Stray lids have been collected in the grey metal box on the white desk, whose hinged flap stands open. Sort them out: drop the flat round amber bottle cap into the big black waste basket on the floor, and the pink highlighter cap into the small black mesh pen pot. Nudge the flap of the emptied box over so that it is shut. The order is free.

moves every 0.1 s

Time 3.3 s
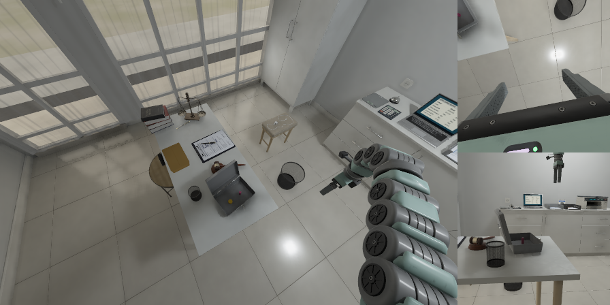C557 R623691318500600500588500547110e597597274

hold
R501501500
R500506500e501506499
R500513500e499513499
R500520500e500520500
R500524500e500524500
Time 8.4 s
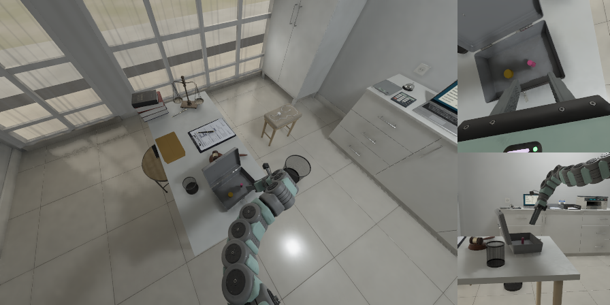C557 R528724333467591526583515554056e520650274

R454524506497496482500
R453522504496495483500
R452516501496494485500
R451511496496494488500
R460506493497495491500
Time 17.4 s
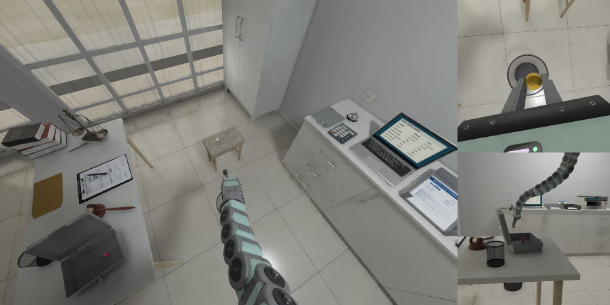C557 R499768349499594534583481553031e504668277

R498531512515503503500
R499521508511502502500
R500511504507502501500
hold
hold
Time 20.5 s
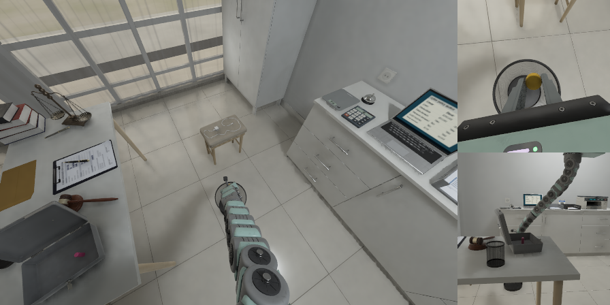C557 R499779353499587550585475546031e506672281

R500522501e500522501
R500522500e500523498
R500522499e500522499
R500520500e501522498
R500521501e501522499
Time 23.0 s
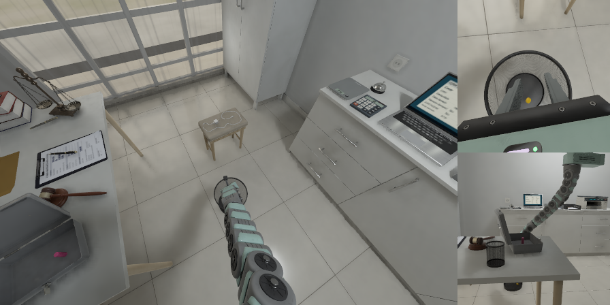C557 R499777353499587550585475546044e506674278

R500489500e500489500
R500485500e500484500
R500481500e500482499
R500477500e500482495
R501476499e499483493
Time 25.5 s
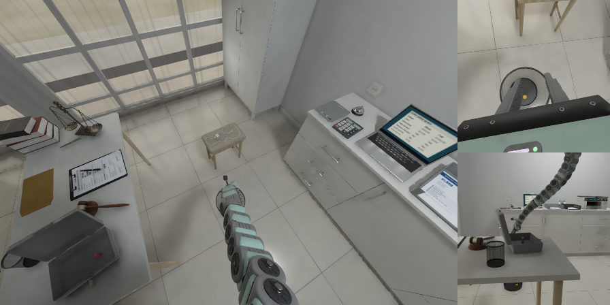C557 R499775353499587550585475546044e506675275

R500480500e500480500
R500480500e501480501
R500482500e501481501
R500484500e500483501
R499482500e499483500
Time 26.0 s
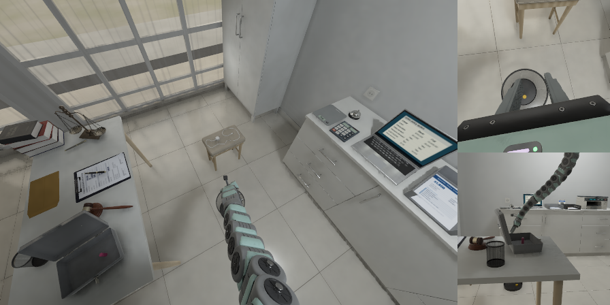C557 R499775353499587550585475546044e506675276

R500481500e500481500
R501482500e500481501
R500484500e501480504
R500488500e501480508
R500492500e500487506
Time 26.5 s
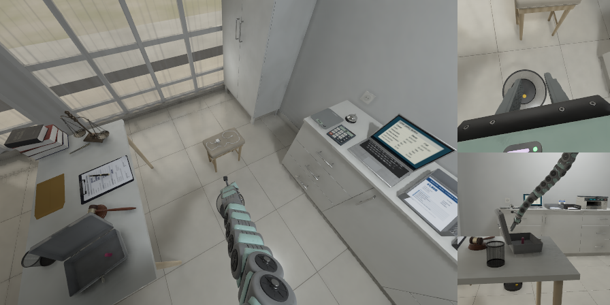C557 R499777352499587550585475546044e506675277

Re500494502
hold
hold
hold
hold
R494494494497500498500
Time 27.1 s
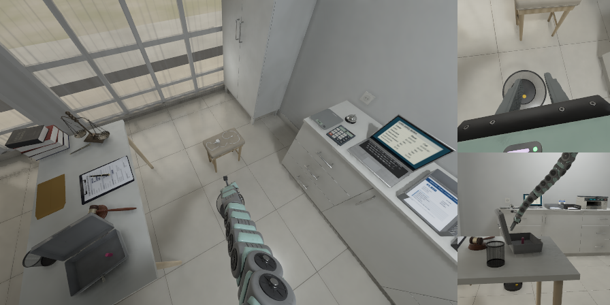C557 R499777353499587550585475546044e506673278

R487486486494500496500
R479476477491500495500
R477469472488498495500
R479463469486497497500
R483460469485496499500
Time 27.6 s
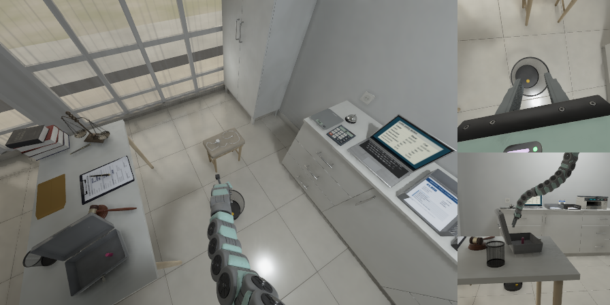C557 R489763341503594534582478553044e490670266

R483458468484496500500
R483458469483497500500
R484458470483497500500
R486460472484498500500
R488468477487498500500
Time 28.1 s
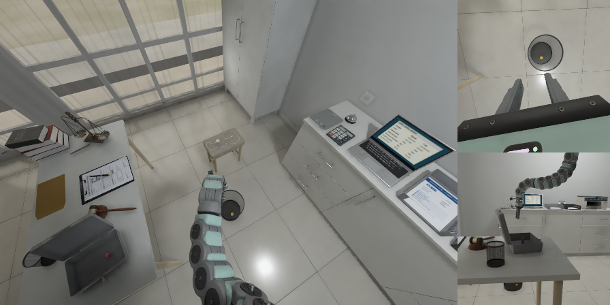C557 R482741325500600508579495561044e478658264

R491478484491499500500
R494489491494499500500
hold
hold
hold
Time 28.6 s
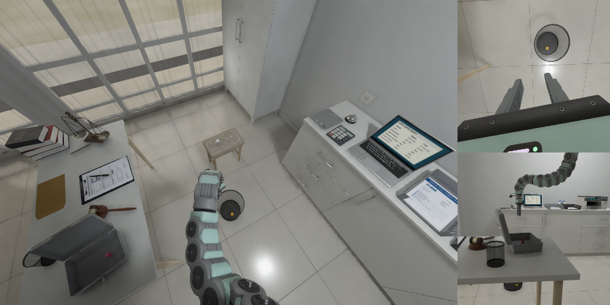C557 R479735320500600500578500562044e476654266

hold
B500503500
B500510500
R499500499 B500518500
B500525500
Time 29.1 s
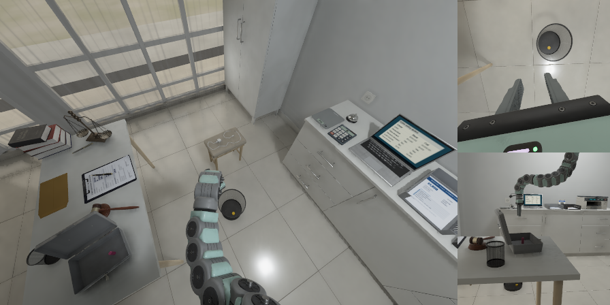C557 R479735320499600500578501562044e477654267

B500531500
B501537500
B501543500
B500549500
B500554500
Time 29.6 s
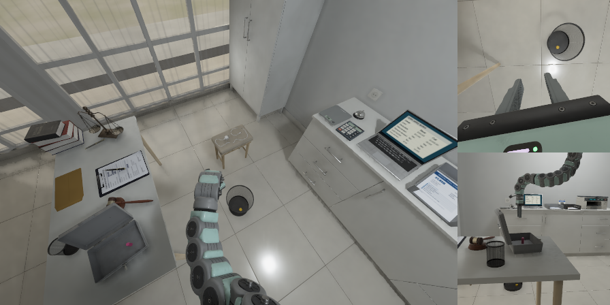C557 R479735320499600500578501562044e479654268

B501558500
B501562500
B501565501
B500568501
B500569500
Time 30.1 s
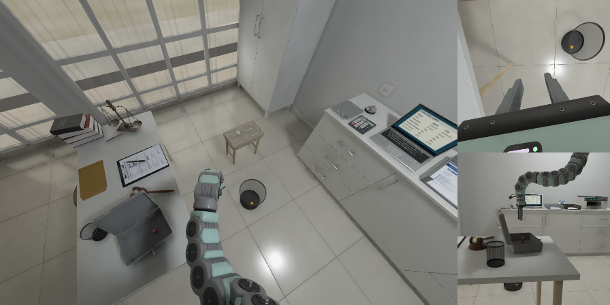C557 R479735320499600500578501562044e479654268

B501570500
B501571500
B501571500
B501570500
B501568500
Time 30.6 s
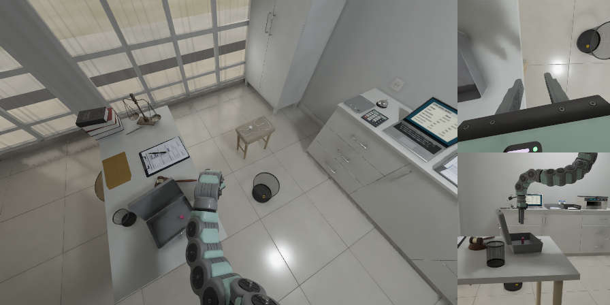C557 R479735320499600500578501562044e479654268

B500565500
B500562500
B500558500
B501554500
B501549500
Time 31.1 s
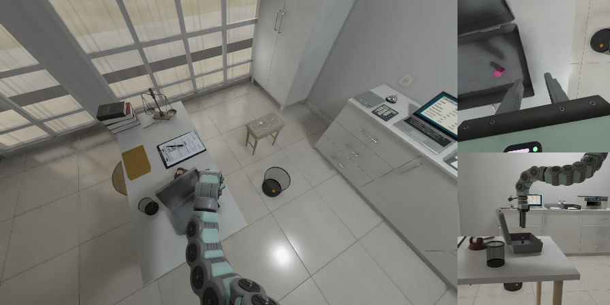C557 R479735320499600500578501562044e478654268

B500543500
B500537500
B500531500
B500525501
B500518501
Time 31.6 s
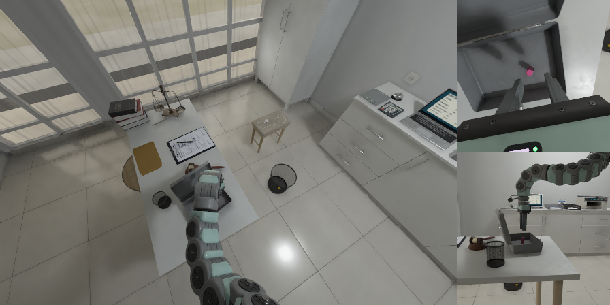C557 R479735320499600500578501562044e477654267

B501511500
hold
hold
hold
hold
R500501500
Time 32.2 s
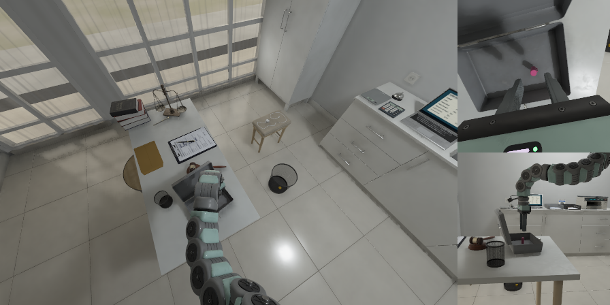C557 R479735320499600500578501562044e476654266

R500508500
R499517500500501500500
R499524500
R500528501
R500527500
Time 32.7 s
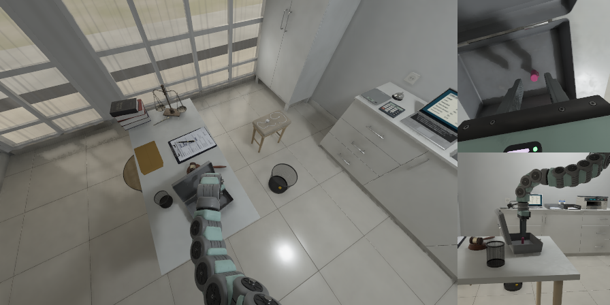C557 R479745320500600499579501562044e479658268

R500523500501500500460
R500517500501500500460
R501512501501500500460
R501506502
hold
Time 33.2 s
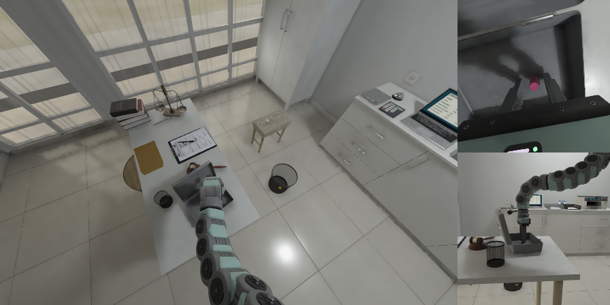C557 R479754321500600500579500562035e482662268

R500500500500501500465
hold
R500499500500500500500
hold
R500500500
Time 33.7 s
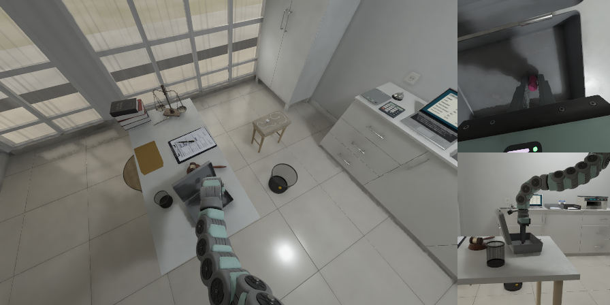C557 R479754320500600500579500561018e482662268

hold
hold
R500488500
R500476500
R499472500500500498500
R499473499500500496500
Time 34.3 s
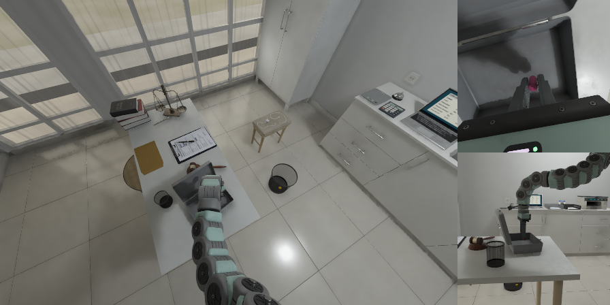C557 R479745321501600501579499561018e479659266

R496477499500500492500
R494482498500500487500
R488484498501500484500
R481485496502501482500
R471486493503502481500
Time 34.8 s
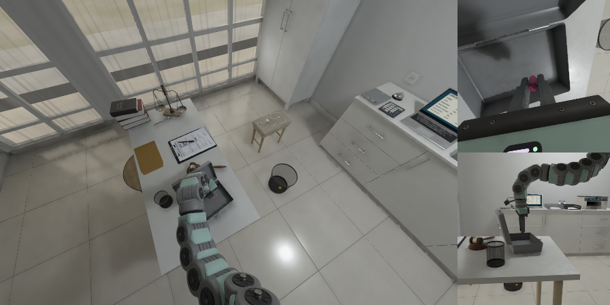C557 R474735320523597503577480560018e466654264

R462489489504503482500
R456489485505503486500
R453490482504504490500e472482501
R451490481504504495500e475479504
R450489484503504500500
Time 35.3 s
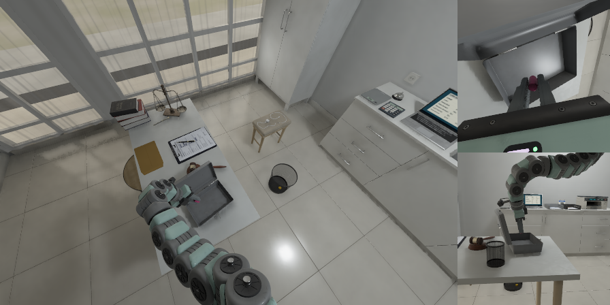C557 R451729312546588509573457553018e449647264

R448489487501504505500
R446488493501503508500
R445489500500501511500
R444489505499500514500
R446490513498499516500
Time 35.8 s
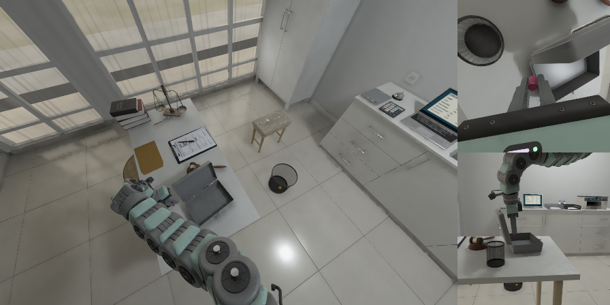C557 R423723309533594508580467550018e439635271

R446493517497499518500
R452498521498500519500
R461503519498500518500
R476508513497500515500
R487508508498500511500
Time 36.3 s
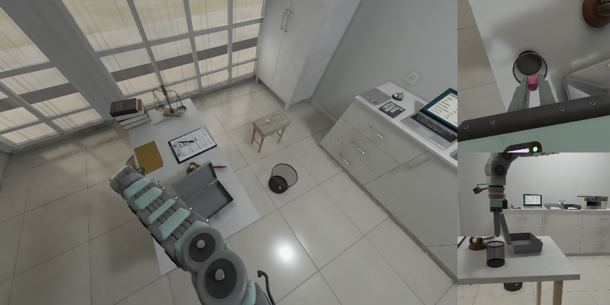C557 R401723317505600503586494550018e437626284

R495506504
R498503501500500503500
hold
hold
hold
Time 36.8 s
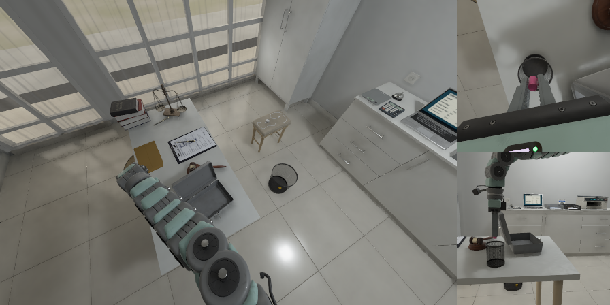C557 R399724318499600502587500550018e440629284

hold
R502501500
R502501500
hold
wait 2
R500501500500500500520
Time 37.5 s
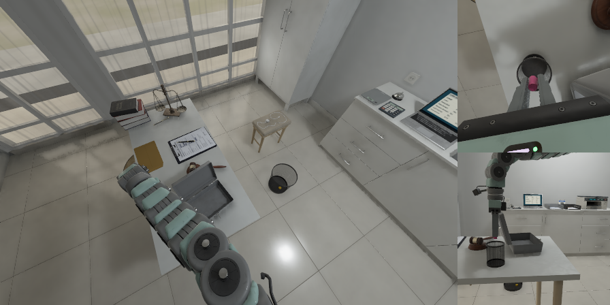C557 R400724318499600502587500550018e440629284

hold
R500500500
hold
hold
hold
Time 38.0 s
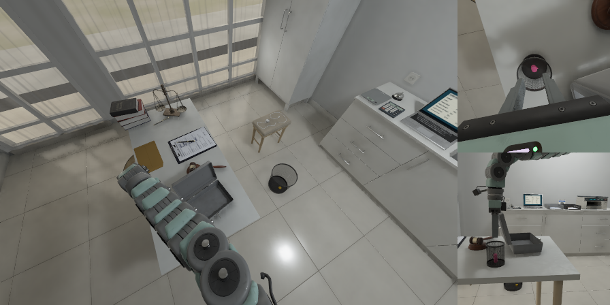C557 R400725318499600502587500550038e440629284

hold
hold
hold
hold
hold
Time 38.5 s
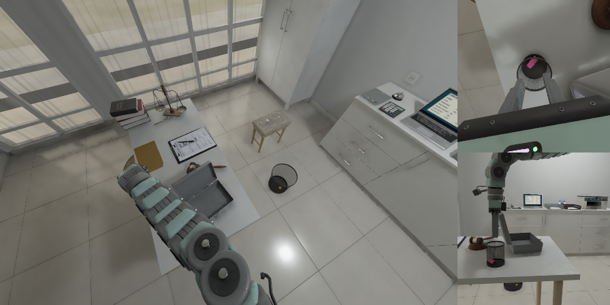C557 R400725318499600502587500550038e440629284

hold
R500499500
R499499500
hold
hold
hold
